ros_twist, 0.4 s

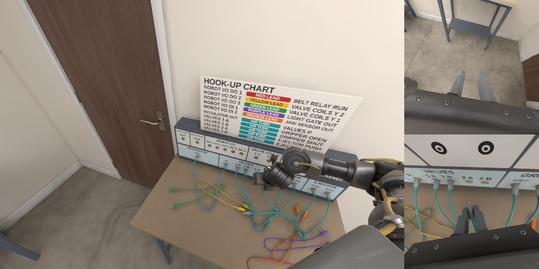R 443 -450 961, 42 -19 -89, -41 -91 0, 14. L 119 644 1042, 47 50 -73, 73 -68 0, 30. Base. Head -21 40. Camera 129 -31 1626, 71 -28 -64, -36 -93 0

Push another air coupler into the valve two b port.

right_twist: {linear: {x: 0.033, y: -0.070, z: -0.078}, angular: {x: -0.04, y: -0.04, z: -0.59}}
right_gripper: {position: 0.000}
left_twist: {linear: {x: 0.000, y: 0.000, z: 0.000}, angular: {x: 0.00, y: 0.00, z: 0.00}}
left_gripper: {position: 0.030}
cmd_vel: {linear: {x: 0.000, y: 0.000}, angular: {z: 0.000}}
head: {pan: 0.00, tilt: 0.00}
